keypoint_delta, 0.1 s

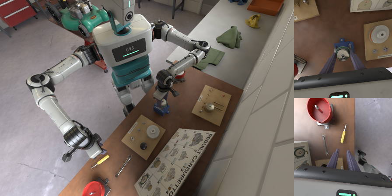R -294 722 123, 0 100 0, -66 0 75, 32. L 45 773 419, 0 100 0, -61 0 -79, 56. Base. Camera 864, -6 86 51, 100 7 0

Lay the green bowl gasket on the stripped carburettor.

L500507500 B500500500
